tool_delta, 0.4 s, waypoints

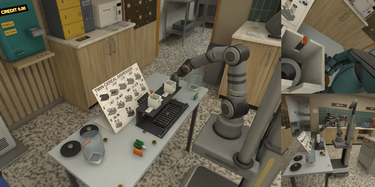R 225 729 1151, 0 100 0, -41 0 91, 34, tips 12 16 104, 20 62 105, 5 62 105. Base. Camera 887, -1 57 82, 100 1 0

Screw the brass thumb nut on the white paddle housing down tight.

R500499501501500441499t501501500i500500500m500500500 B500500500
